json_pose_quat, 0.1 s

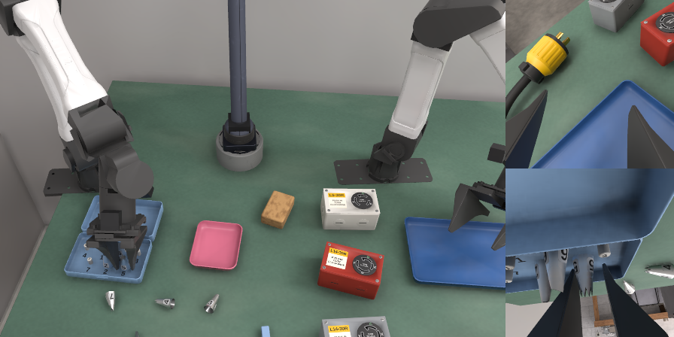R 279 -208 822, 62 -5 -78, 7 100 -1, 24. L 305 373 910, 65 -52 -55, -75 -52 -40, 75. Camera 770 -16 1579, -68 4 -73, 5 100 1
{"right": {"position": [0.279, -0.208, 0.822], "rotation": [0.328, 0.029, 0.944, -0.017], "gripper": 0.024}, "left": {"position": [0.305, 0.373, 0.910], "rotation": [0.043, 0.732, -0.488, 0.474], "gripper": 0.075}}

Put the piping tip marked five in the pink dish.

{"right": {"position": [0.278, -0.209, 0.821], "rotation": [0.325, 0.030, 0.945, -0.017], "gripper": 0.018}}
